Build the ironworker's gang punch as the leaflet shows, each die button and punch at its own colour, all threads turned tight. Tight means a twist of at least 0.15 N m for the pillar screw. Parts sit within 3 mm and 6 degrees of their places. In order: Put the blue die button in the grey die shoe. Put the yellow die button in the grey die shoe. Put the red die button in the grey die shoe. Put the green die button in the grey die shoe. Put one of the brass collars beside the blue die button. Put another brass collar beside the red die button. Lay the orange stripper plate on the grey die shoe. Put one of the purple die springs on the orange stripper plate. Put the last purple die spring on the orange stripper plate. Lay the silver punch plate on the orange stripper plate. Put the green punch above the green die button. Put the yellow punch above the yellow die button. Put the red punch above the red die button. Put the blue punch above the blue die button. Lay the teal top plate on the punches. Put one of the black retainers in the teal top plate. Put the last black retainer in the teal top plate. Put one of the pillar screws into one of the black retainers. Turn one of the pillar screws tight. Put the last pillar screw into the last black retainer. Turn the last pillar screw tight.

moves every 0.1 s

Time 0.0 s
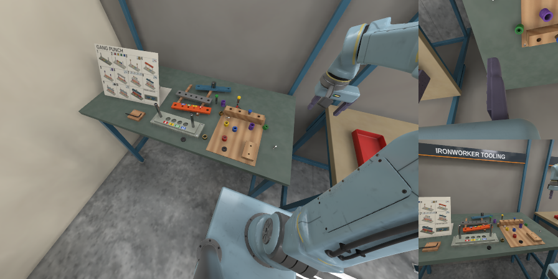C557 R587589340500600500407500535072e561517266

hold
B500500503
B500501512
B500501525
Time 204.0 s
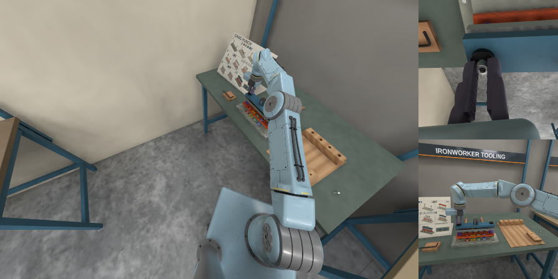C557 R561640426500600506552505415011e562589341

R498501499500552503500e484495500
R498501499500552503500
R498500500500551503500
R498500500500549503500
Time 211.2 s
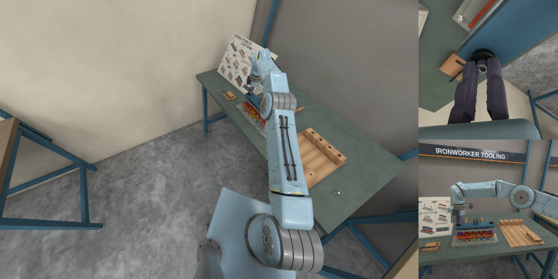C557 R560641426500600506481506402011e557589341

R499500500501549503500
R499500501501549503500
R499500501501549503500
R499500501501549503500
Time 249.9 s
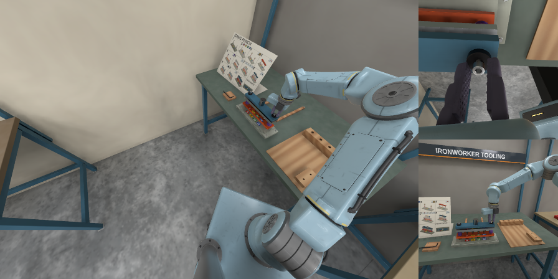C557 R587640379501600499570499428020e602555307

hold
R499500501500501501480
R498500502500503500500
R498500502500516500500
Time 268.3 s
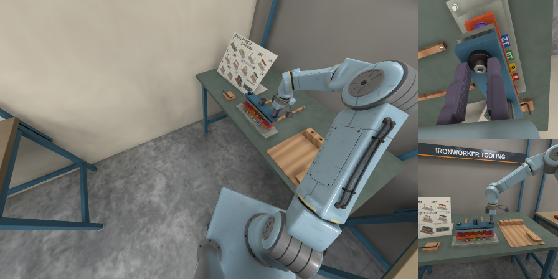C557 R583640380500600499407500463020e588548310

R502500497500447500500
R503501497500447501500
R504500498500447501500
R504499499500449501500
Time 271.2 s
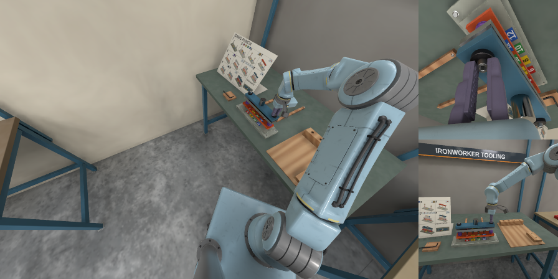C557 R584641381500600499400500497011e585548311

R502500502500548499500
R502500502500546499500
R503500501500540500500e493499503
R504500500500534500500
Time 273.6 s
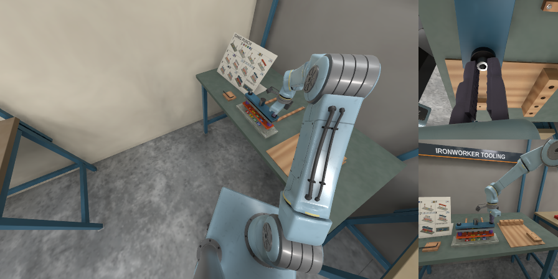C557 R586641382501600500574499567010e565546316

R498501498500507501500
hold
hold
R498501498499500500511
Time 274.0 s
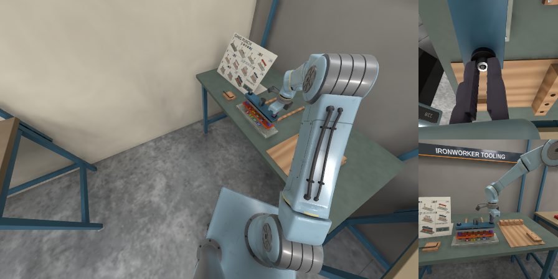C557 R586641382501600500578499563010e564546316

hold
hold
hold
R498500499
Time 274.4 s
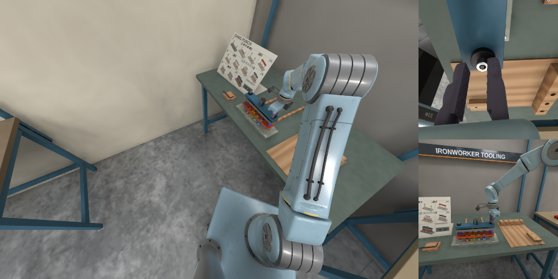C557 R586641382501600500578499562022e564546316

R500499500
R502496502
R502488501
R500478498500500500528
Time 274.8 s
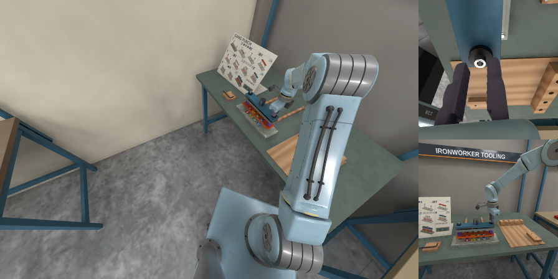C557 R587638382501600499578500563022e564546316

R497467491
R495460484
R494460478
R493461473
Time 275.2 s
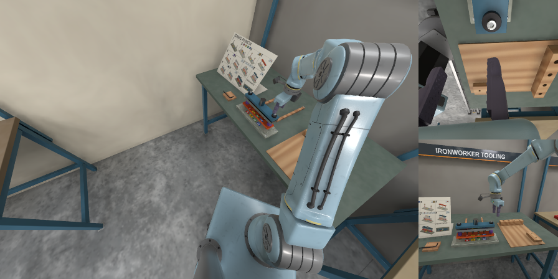C557 R585622376501600500578499563050e561536306

R491468467
R490473463
R491478464
R492482468499500501500
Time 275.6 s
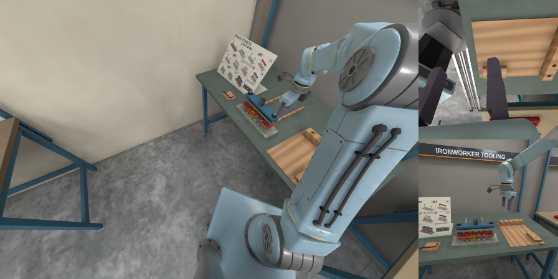C557 R582610362501600500578499563050e558525290

R494487477
R496492486
R498497494
hold
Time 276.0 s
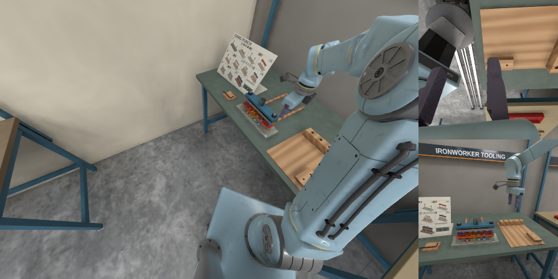C557 R579605353500600499578500563050e557522282

hold
R500500500
hold
hold
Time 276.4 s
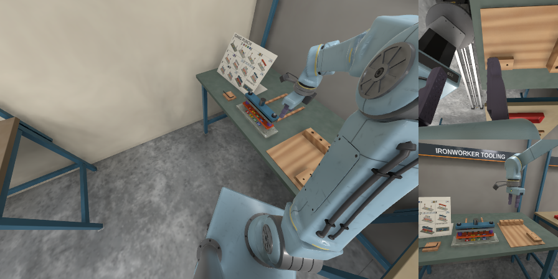C557 R579605353500600499578501563050e557522282

hold
hold
hold
hold
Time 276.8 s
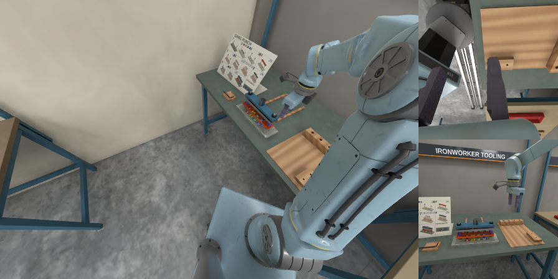C557 R579605353500600499578501563050e557522282

done
